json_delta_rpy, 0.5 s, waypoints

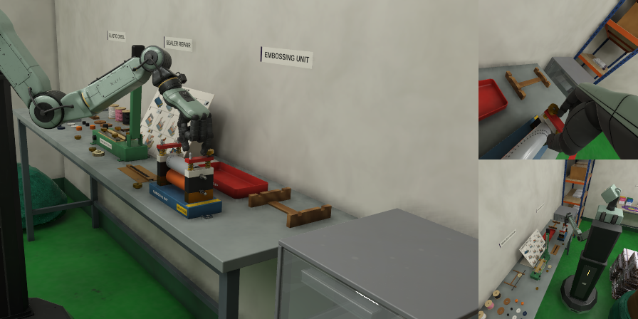R 524 476 185, 0 0 -100, 94 35 0, 25, tips 19 27 149, 19 90 151, 8 52 89, -13 49 79. Base. Camera 1737 -219 534, -79 55 -26, 57 82 3

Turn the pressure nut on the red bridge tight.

{"arm": {"position": {"x": -7.1, "y": 40.6, "z": -0.9}, "rotation": {"roll": -0.1, "pitch": 0.2, "yaw": 0.3}, "grip": 0.18, "thumb": {"thumb_x": 0.0, "thumb_y": 0.1, "thumb_z": 0.0}, "index": {"index_x": 0.3, "index_y": -6.6, "index_z": -1.2}, "middle": {"middle_x": -0.4, "middle_y": 0.3, "middle_z": -0.3}, "ring": {"ring_x": 0.0, "ring_y": 0.3, "ring_z": -0.3}}, "base": {"forward": -0.2, "left": 0.0, "turn_left": 0.1}}
